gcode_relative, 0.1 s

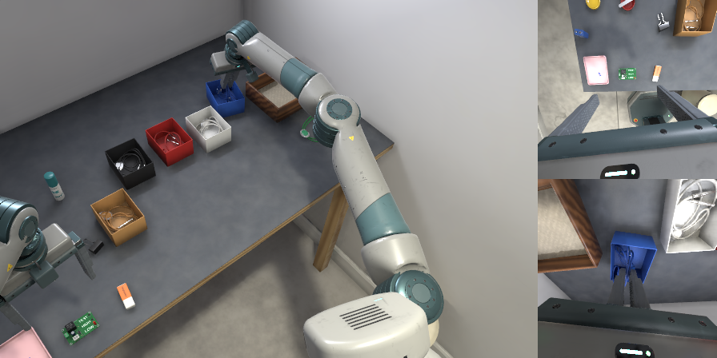R 865 -539 88, 38 -15 -91, 41 91 3, 10. L 568 206 201, 0 0 -100, 0 -100 0, 128. Camera 70 247 1056, 37 -49 -79, -74 -66 6

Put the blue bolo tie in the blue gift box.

T1 G91 G1 X2.7 Y2.0 Z-12.9 A0.1 B0.0 C0.5 S8.5
